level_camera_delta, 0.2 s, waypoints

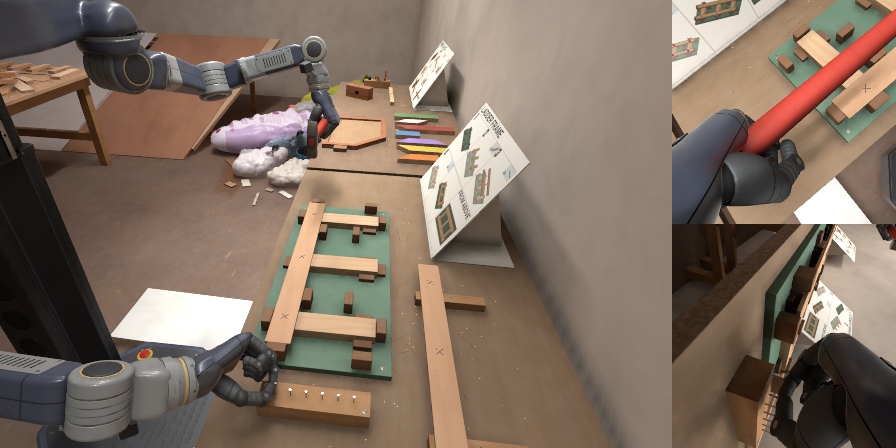R -70 527 357, 88 47 -9, 11 0 99, 0, tips 17 40 106, 19 52 108, 6 44 65, -9 40 58, -21 40 53. L -55 410 1052, -47 88 -12, -85 -41 32, 0, tips 35 -65 102, 21 -42 64, 6 -40 64, -10 -36 60, -22 -34 57. Base. Camera 573, 2 55 84, 100 -3 0

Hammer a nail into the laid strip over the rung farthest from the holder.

R500497501500500500500t501504497i501496498m500501498r499501499l500500499 L500498499498500500500t500499500i501495493m501493495r499493494l499493491 B500500500
